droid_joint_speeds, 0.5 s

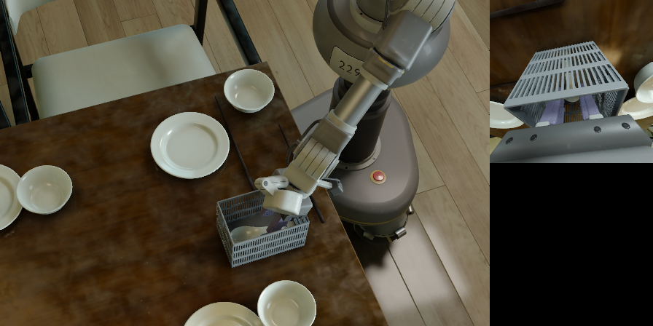R joints -24 56 -30 88 19 29 38, 635 -14 62, 23 -24 -94, 71 71 0, 30. Torso joints 107. Camera 1386 217 1563, -48 -19 -85, -43 90 4

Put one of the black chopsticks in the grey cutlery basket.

[0.02, -0.39, 0.02, 0.12, -0.16, 0.18, -0.28, 0.68, 0.000]
